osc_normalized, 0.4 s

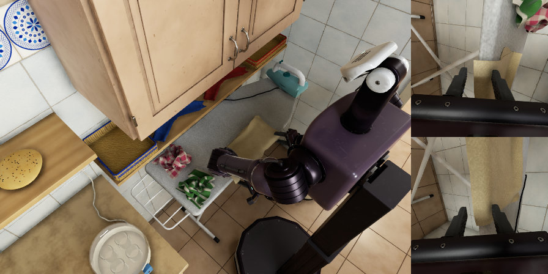R 395 -251 872, 83 12 -54, 54 8 84, 43. L 346 81 872, 83 12 -55, 54 8 84, 43. Base. Camera -73 606 2140, 46 -36 -81, -63 -78 -2

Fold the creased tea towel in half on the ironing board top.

[0.047, 0.010, 0.081, -0.001, 0.005, -0.001, 0.74, 0.048, 0.008, 0.075, 0.000, 0.000, 0.000, 0.74, 0.000, 0.000, 0.000]
